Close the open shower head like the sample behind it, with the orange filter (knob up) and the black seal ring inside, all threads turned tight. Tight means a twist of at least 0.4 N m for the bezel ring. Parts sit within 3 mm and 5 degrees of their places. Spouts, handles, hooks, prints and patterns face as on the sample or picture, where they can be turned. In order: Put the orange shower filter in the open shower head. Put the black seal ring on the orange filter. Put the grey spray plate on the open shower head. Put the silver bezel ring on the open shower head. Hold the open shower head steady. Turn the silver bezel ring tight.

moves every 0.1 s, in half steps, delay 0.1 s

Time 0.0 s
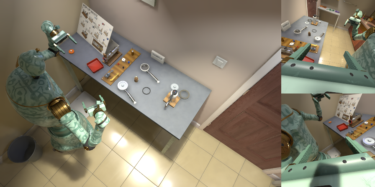C563 R418795387454535581588507547110e415838321 L373779485573541445441498419110e317827516

hold
B501496500
B502487500
B504475500
R505502495 B506463500
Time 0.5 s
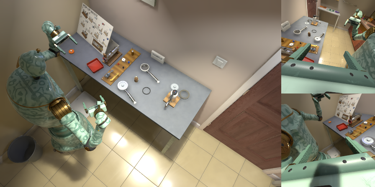C563 R420794386454536581588507547110e416838320 L374779484573541445441497419110e319827514

B507455500
B508450500
L498498498 B508448500
B508449500
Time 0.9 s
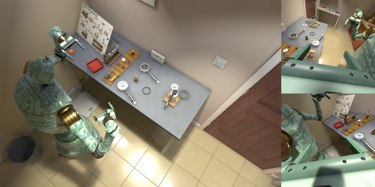C563 R435795374454536581588507547110e431838308 L389779471573541445441497419110e334827502

B507454500
B505463500
B504474500
B502486500
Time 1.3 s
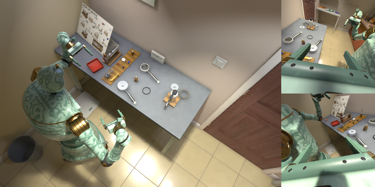C563 R453795359453535581588507547110e447838294 L407779457573542445441497419110e349827489

hold
hold
hold
hold
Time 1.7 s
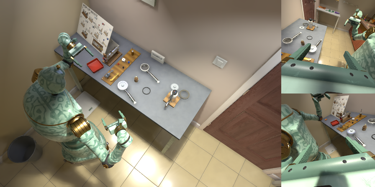C563 R453795358454536581588507547110e450838292 L407779456573541445441498419110e352827487

hold
L498500502500498500460
L493504507500496500460
L483516520502490502460
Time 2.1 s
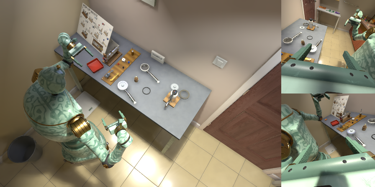C563 R454795358454535581588507547110e450838292 L407779456573541446442497419089e352827487

L471528536503482505460
L456542554505476507500
L447552565505472507500e408532491
L440556570505470507500e406534481
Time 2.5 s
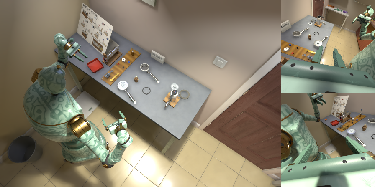C563 R454795358454535581588507547110e450838292 L400786466579545459455498411034e340831487

L439558572505468509500e403530474
L439560574505466511500e406526467
L437560574503466510500e413524460
L437562576503468510500e419522455
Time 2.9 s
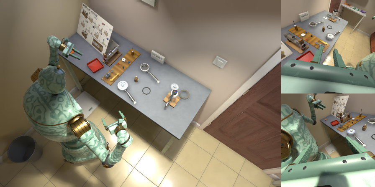C563 R454795358454535581588507547110e450838292 L387799482584551480478498402034e319838481

L437560576503468510500e430520452
L435560576503466510500e440516451
L435562574501466510500e448516452
L435562574501468510500e458514454
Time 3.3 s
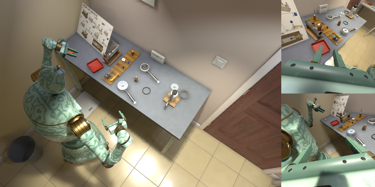C563 R454795358454535581588507547110e450838292 L374811497583556499499499400034e303843471

L435562576500468512500e466510457
L435562574500466512500e471508462
L434562572499466510500e465502463
L433562574497466510500e468500469
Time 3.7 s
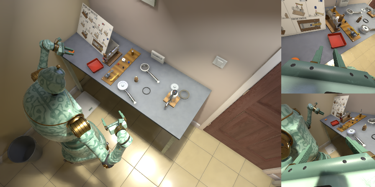C563 R454795358454535581588507547110e449838292 L358826515575563520526500404034e295846461

L433564574499466510500e469496474
L436564570497466510500e469492478
L439560564497468508500e474490482
L450554554497472508500e478490487
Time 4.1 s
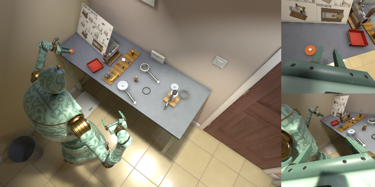C563 R454795358454535581588507547110e450838292 L346838529566567534547500412034e288845455

L464546539497478506500e487496490
L481528522499486504500e497502494
L493514507500492502500
L498506502
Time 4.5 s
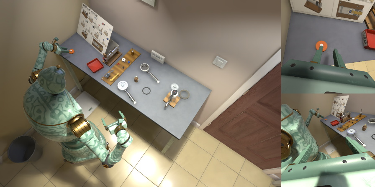C563 R454795358454535581588507547110e450838292 L338848538556571543561500420034e285843453

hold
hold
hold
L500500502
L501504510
